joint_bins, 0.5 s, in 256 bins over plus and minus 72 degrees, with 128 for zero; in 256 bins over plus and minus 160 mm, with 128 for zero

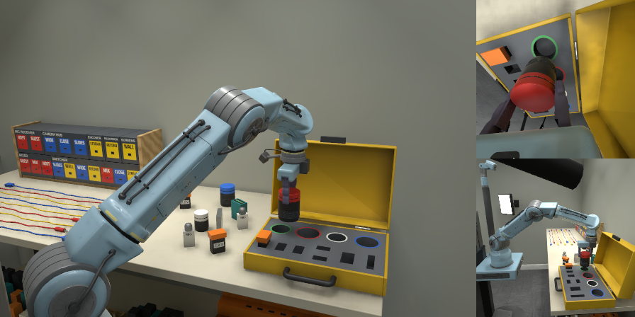R joints 36 50 33 64 -51 86 61, 660 -216 157, 0 0 -100, 100 -1 0, 58. Torso joints 491. Base. Camera -336 -465 544, 89 37 -27, 38 -93 -2

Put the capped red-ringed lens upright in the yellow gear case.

130 138 127 115 125 131 119 172 127 128 128 128
